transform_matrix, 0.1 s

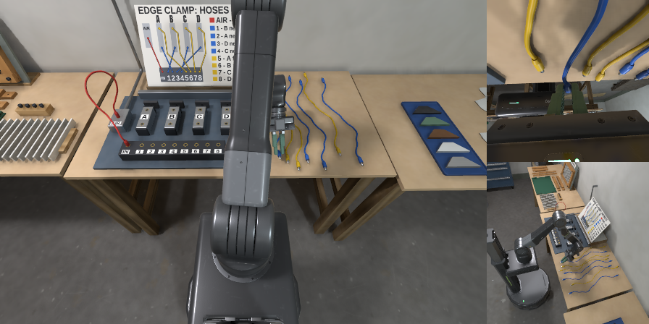R 404 -130 867, -70 -9 -71, 12 -99 0, 12. Base. Head 0 55. Camera -95 0 1514, 57 0 -82, 0 -100 0
matrix: 0.703 0.123 -0.700 0.404 0.087 -0.992 -0.088 -0.130 -0.706 0.001 -0.708 0.867; gripper: 0.012
base: 0.000 0.000 0.000
head: -0.001 0.960

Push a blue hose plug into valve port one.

matrix: 0.731 0.156 -0.665 0.404 0.136 -0.987 -0.082 -0.137 -0.669 -0.030 -0.742 0.919; gripper: 0.000
